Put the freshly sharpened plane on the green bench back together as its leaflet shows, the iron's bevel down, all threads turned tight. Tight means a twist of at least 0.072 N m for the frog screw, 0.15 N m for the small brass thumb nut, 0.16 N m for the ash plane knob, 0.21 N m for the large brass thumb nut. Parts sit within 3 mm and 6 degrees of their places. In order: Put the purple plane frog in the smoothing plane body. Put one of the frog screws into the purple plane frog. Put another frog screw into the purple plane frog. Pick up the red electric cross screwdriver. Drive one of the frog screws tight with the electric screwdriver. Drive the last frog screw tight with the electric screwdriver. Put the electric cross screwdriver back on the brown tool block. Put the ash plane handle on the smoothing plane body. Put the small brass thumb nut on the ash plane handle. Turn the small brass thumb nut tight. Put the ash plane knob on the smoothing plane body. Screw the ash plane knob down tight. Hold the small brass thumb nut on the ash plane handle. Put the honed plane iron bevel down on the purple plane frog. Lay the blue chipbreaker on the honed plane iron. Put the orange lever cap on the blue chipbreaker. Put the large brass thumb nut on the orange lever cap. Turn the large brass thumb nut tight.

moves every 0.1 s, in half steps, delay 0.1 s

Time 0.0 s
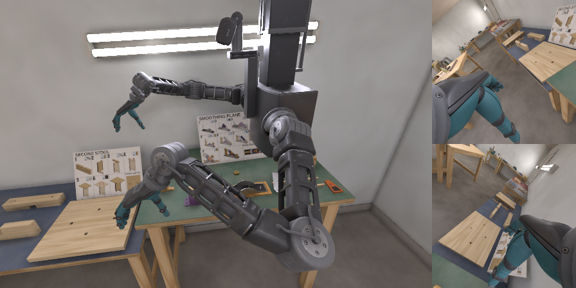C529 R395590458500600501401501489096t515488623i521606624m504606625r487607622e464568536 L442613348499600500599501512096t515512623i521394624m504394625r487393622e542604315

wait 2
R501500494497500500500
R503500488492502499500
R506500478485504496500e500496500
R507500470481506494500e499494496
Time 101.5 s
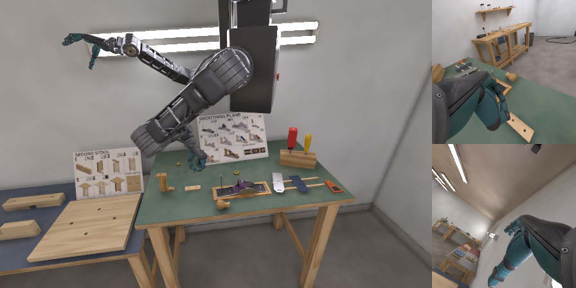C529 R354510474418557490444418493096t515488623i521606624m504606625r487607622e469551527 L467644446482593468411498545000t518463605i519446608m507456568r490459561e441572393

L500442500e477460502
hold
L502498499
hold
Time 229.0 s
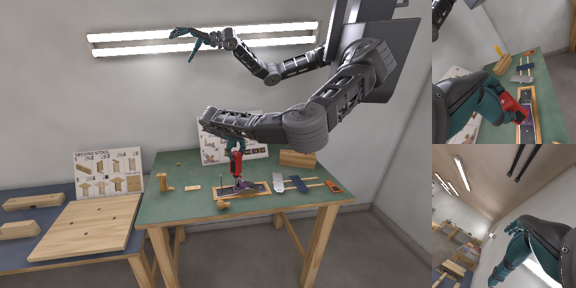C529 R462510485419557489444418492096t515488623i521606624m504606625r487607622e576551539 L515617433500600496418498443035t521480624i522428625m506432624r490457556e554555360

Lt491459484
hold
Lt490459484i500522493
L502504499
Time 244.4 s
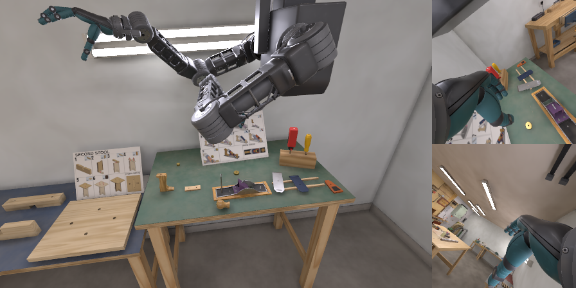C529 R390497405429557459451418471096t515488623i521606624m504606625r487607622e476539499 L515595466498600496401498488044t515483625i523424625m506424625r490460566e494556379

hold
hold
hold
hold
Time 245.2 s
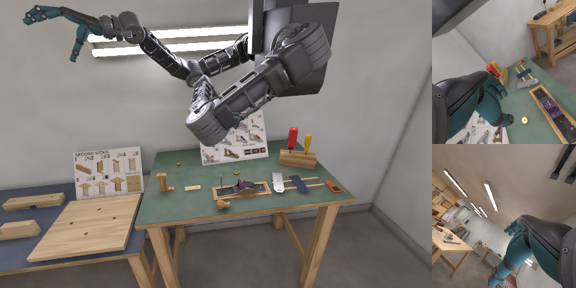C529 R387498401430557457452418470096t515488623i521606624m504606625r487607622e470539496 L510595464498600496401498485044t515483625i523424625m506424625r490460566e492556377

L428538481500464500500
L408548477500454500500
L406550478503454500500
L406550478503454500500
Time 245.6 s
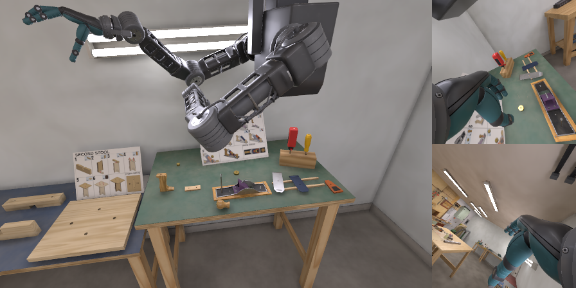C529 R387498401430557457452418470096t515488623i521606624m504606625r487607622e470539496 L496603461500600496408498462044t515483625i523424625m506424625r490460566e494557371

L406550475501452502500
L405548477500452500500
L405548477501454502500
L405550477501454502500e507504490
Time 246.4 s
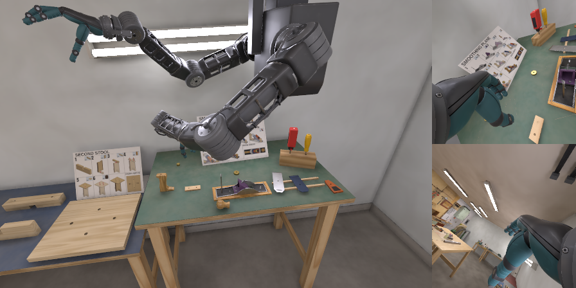C529 R387497401430557457451418470096t515488623i521606624m504606625r487607622e470539496 L458623451501600498450499413044t515483625i523424625m506424625r490460566e499560364

L408550477501454502500
L406548478501454504500
L406548478501452504500
L409546479500454503500
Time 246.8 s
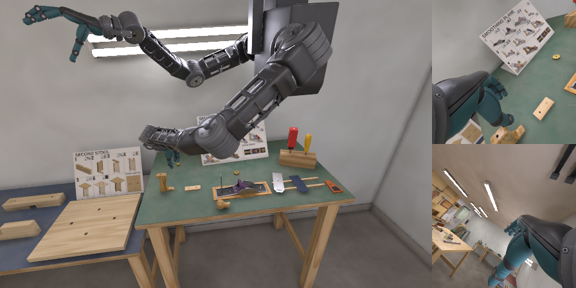C529 R387498401430557457451418470096t515488623i521606624m504606625r487607622e470539496 L439633447501600499481499402044t515483625i523424625m506424625r490460566e498562368

L418544481501458502500
L444528489501472502500
L474514495
L492502499500496503500
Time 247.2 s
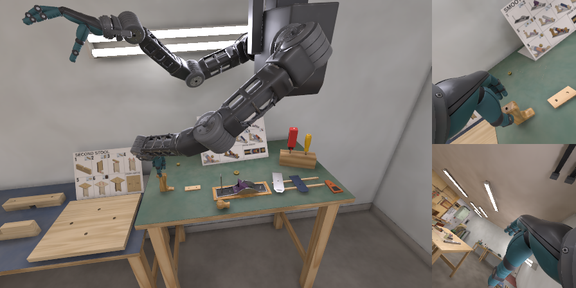C529 R387498401430557457451418470096t515488623i521606624m504606625r487607622e470539496 L425640443501600500505500400044t515483625i523424625m506424625r490460566e497563376

L498500501
hold
hold
hold
hold
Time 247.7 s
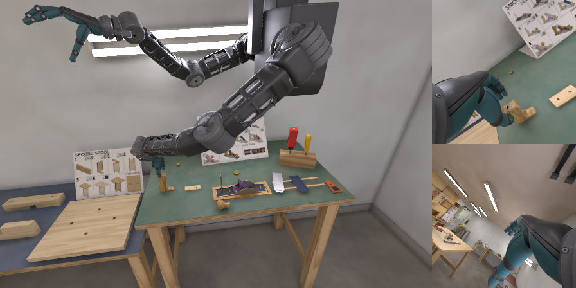C529 R387498401430557457452418470096t515488623i521606624m504606625r487607622e470539496 L425640443500600500506500400044t515483625i523424625m506424625r490460566e497563377

hold
hold
L501500502
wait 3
L501510502
L501520502
L501526502500502500500
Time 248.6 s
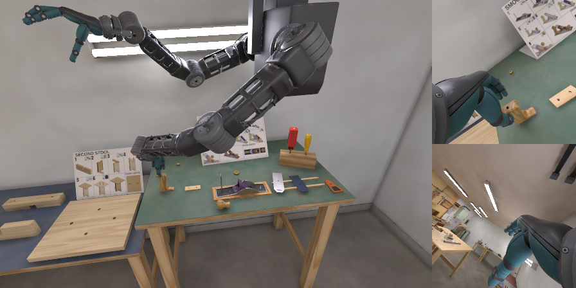C529 R387497401430557457452418470096t515488623i521606624m504606625r487607622e470539496 L425641443500600500506500400044t515483625i523424625m506424625r490460566e497563377

L501526502498502501500
L501526502
L500524503
L498514501
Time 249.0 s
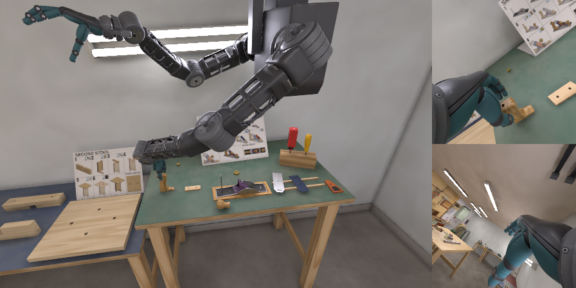C529 R387498401430557457451418470096t515488623i521606624m504606625r487607622e470539496 L425646444499600499505499400044t515483625i523424625m506424625r490460566e497564381

hold
hold
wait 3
L499500498
hold
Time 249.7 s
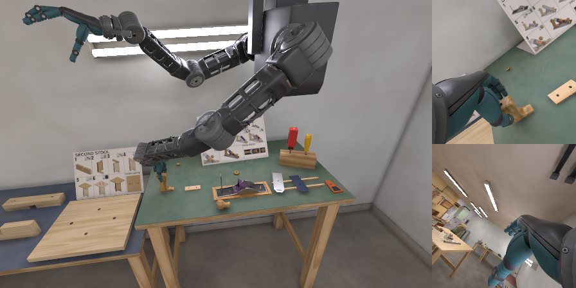C529 R387498401430557457452418470096t515488623i521606624m504606625r487607622e470539496 L425648444499600499505499400044t515483625i523424625m506424625r490460566e497564383

hold
L498500501
hold
hold
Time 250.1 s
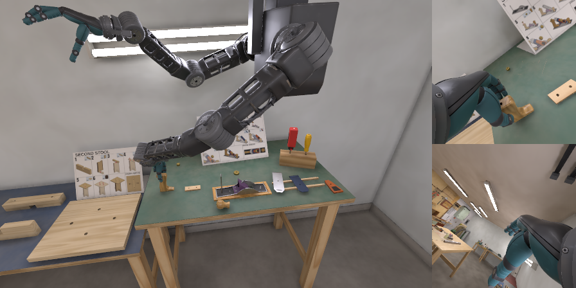C529 R387498401430557457451418470096t515488623i521606624m504606625r487607622e470539496 L425648444499600499505499400044t515483625i523424625m506424625r490460566e497564383

Lt500494500i500505500m500505500
hold
Lt500494500i500505500m500505500
Lt500495500i500505500m500505500
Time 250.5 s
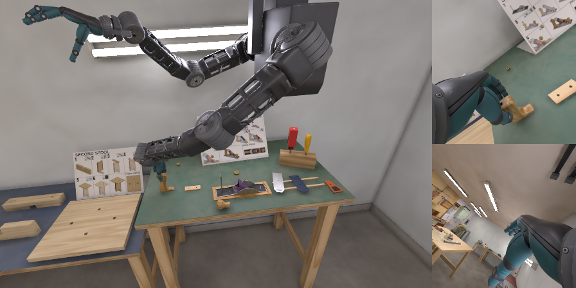C529 R387498401430557457452418470096t515488623i521606624m504606625r487607622e470539496 L425648444499600499505499400035t515478625i523428625m506428625r490460566e497564383

Lt500495500i500505500m500505500
Lt500495500i500505500m500505500
Lt500495500i500505500m500505500
Lt500495500i500505500m500505500
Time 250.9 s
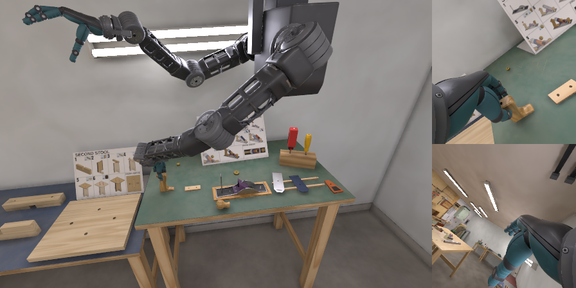C529 R387498401430557457452418470096t515488623i521606624m504606625r487607622e470539496 L425648444499600499505499400023t516472625i523434626m506434625r490460566e497564383

Lt500499500i500501500m500501500
Lt500491497i500503498m500503498r500500499
Lt501483495i499507498m499506497r500500497
Lt502478493i499510497m499509496
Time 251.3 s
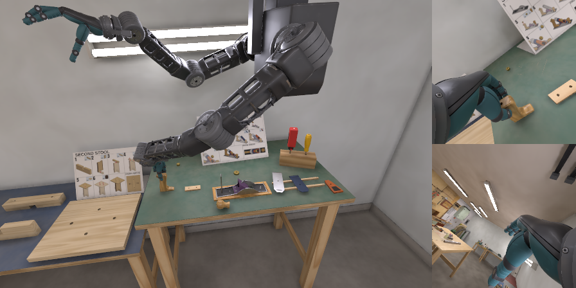C529 R387498401430557457451418470096t515488623i521606624m504606625r487607622e470539496 L425648444499600499505499400020t515471625i524436625m507436625r490460565e497564383

Lt502480493m499510496r500500497
Lt502480493i498511497r500500497
Lm500511496
Lr500500497
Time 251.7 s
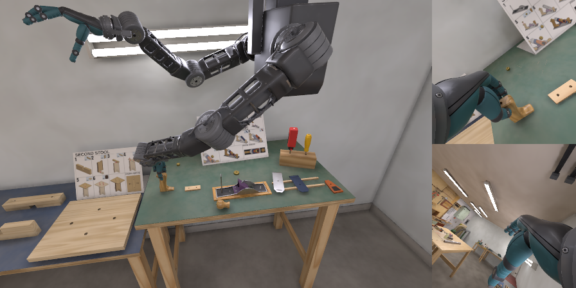C529 R387498401430557457451418470096t515488623i521606624m504606625r487607622e470539496 L425648444499600499505499400019t515469624i523436626m506436625r490459561e497564383

hold
L500496500r500499497
L500484500
L504466499e500492463
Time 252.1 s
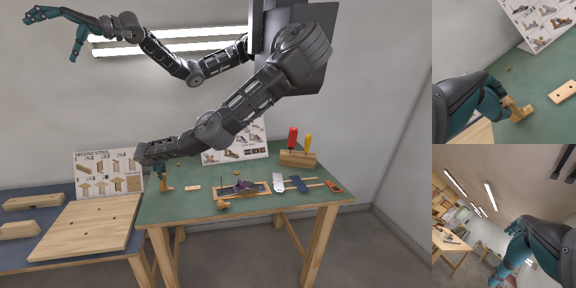C529 R387498401430557457452418470096t515488623i521606624m504606625r487607622e470539496 L425648444499600499505499400019t515470624i523436626m506436625r490459558e497564383

L520446497m499510496r500499498
L544434495
L573440490
L590450490500500497500
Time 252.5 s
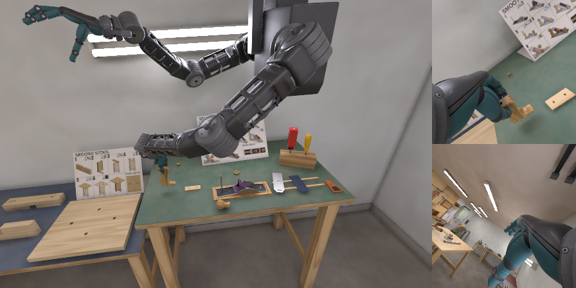C529 R387497401430557457452418470096t515488623i521606624m504606625r487607622e470539496 L430637443499600499506499400019t515470624i523436626m506436625r490458556e498563371

L597458489500498497500
L596458491
L596458491e540488427
L594456489500500497500e539484433
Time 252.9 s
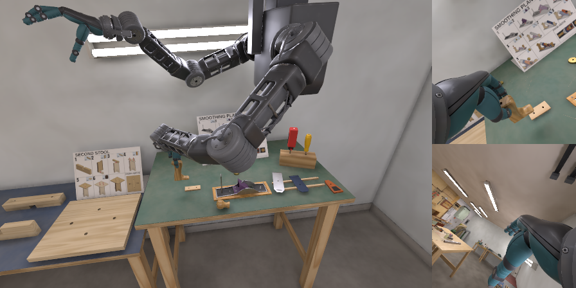C529 R387498401430557457451418470096t515488623i521606624m504606625r487607622e470539497 L449628441499600499507499400019t515470624i523436626m506436625r490458556e507563353

L594456489e540484440
L594458489500498497500e543484445
L594458489
L594458489
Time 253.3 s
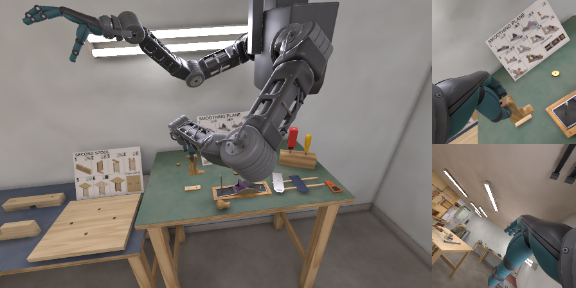C529 R387497401430557457451418470096t515488623i521606624m504606625r487607622e470539496 L468619438499600499508500400019t515470624i523436626m506436625r490458556e516560340

L596458488
L594458489500498497500
L594458489
L594458489
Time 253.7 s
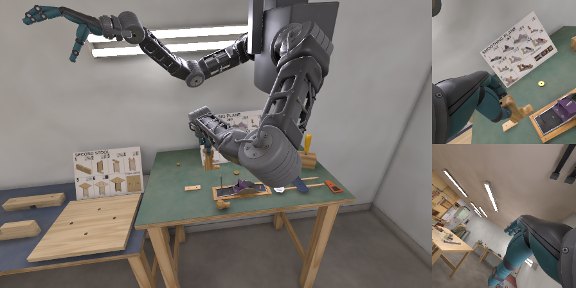C529 R387498401430557457451418470096t515488623i521606624m504606625r487607622e470539497 L487611436500600500510500400019t515470624i523436626m506436625r490458556e525556331

L594470489t501481493m500510496r500499500
L587488489499498498500
L558526494
L525558496
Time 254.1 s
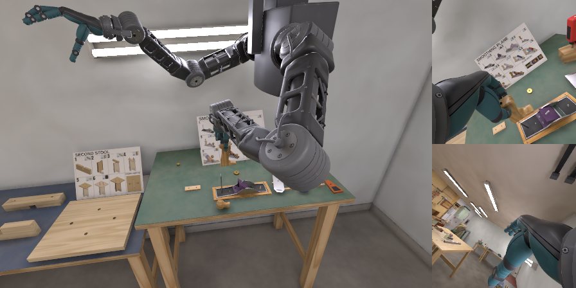C529 R387498401430557457451418470096t515488623i521606624m504606625r487607622e470539497 L505606433500600500511500401019t515470624i523436626m506436625r490457556e534553324

L504556499
L500532500
L500512500
hold
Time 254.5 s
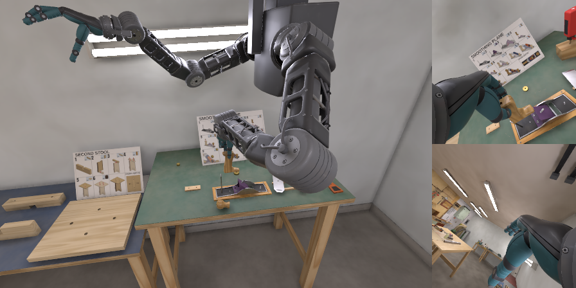C529 R387498401430557457451418470096t515488623i521606624m504606625r487607622e470539497 L507616433501600500511499401019t515470624i523436626m506436625r490457556e537555325

hold
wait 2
L489500498503500500500
L478502497503502500500
L471504494504502502500
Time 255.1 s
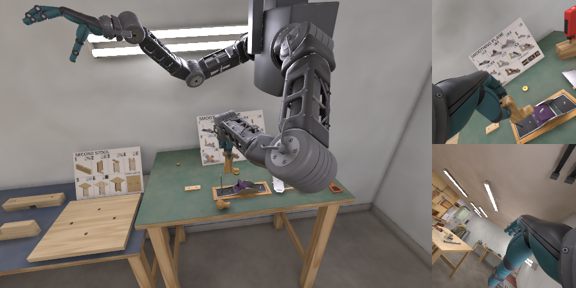C529 R387498401430557457451418470096t515488623i521606624m504606625r487607622e470539496 L506616433501600500510500401019t515470624i523436626m506436625r490457556e537555325

L472504496504502502500
L474504495504502502500
L473502498503502500500
L482504499503502500500
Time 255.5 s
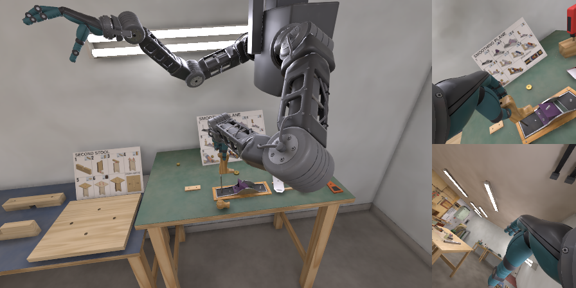C529 R387498401430557457451418470096t515488623i521606624m504606625r487607622e470539496 L501617432500600503509503400019t515470624i523436626m506436625r490457556e536554325

L493504500
L498506501
L500504503
L500504503
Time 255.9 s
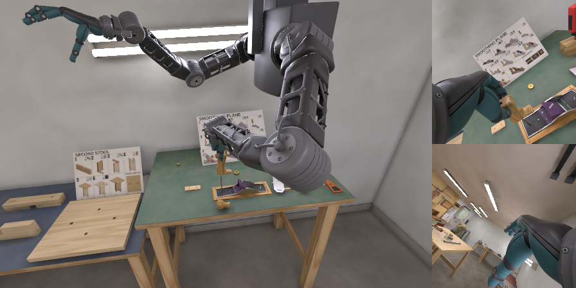C529 R387498401430557457451418470096t515488623i521606624m504606625r487607622e470539496 L498618432500600504508504400019t515470624i523436626m506436625r490457556e535555325

L498504501
L498504501
hold
L500504500
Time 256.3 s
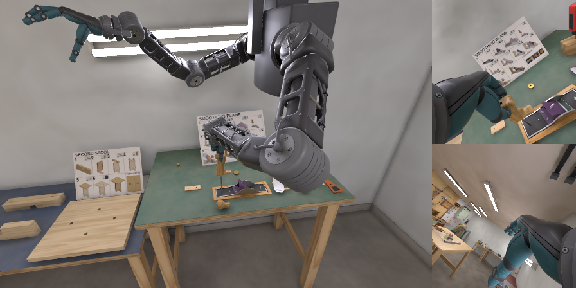C529 R387498401430557457452418470096t515488623i521606624m504606625r487607622e470539496 L498618433500600504508504400019t515470624i523436626m506436625r490457556e535555325

L500506500
L500506500
hold
hold
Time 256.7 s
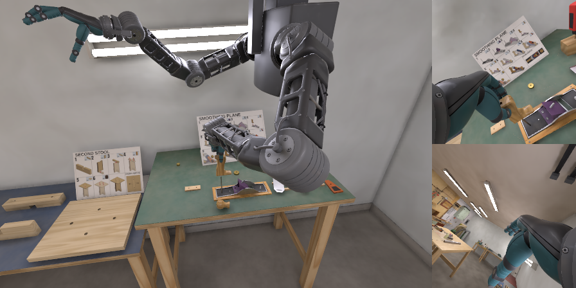C529 R387498401430557457451418470096t515488623i521606624m504606625r487607622e470539496 L498619433500600504508504400019t515470624i523436626m506436625r490457556e535555326

hold
L500506500
L500516500
L500528500
L500536500
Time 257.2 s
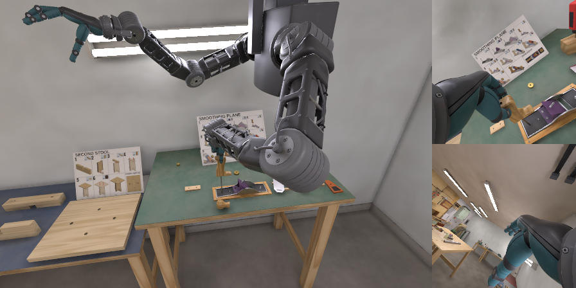C529 R387498401430557457452418470096t515488623i521606624m504606625r487607622e470539496 L498621433500600504508504400019t515470624i523436626m506436625r490457556e535556326

L499542498
L499546498t501481494i499512496
L499546498
L500546500
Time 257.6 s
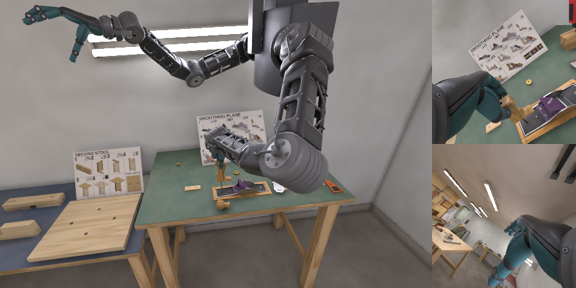C529 R387498401430557457451418470096t515488623i521606624m504606625r487607622e470539496 L498629433500600504508504400019t515470624i523436626m506436625r490457556e535559328

L500546500e494512509
L500546500
L497542500
L497536500
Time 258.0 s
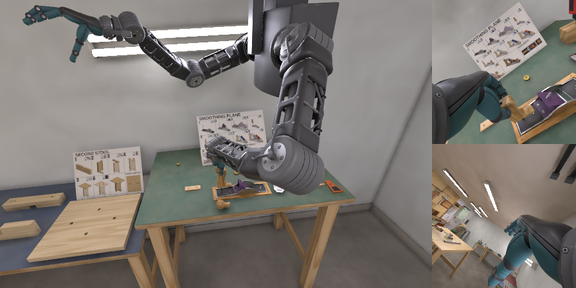C529 R387498401430557457451418470096t515488623i521606624m504606625r487607622e470539496 L498638433500600504508504400019t515470624i524437625m506436625r490457556e535561330

L497526500
L497516500
hold
hold
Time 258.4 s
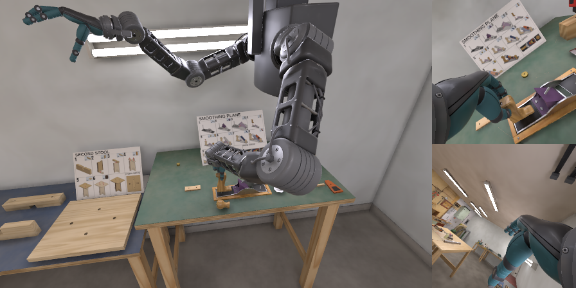C529 R387498401430557457451418470096t515488623i521606624m504606625r487607622e470539496 L498644433500600504507504400019t515470624i524437625m506436625r490457556e535563331

hold
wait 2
L499504498500498500500
L500506497498496501500
L500508497498496501500t502481494
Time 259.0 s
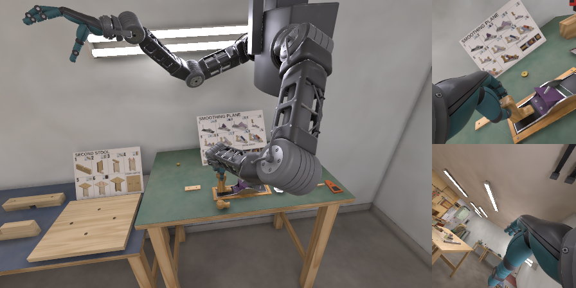C529 R387498401430557457451418470096t515488623i521606624m504606625r487607622e470539496 L498645433500600504508504400019t515470624i524437625m506436625r490457556e535563331

L502508499
L500510497
L500510497
L500510497
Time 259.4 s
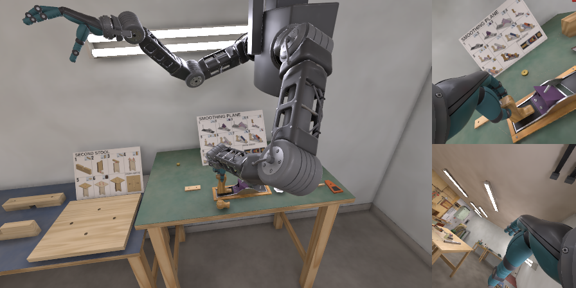C529 R387498401430557457451418470096t515488623i521606624m504606625r487607622e470539496 L498646433499600503510503401019t515470624i524437625m506436625r490457556e535564332

L500508497
L500506497
hold
hold
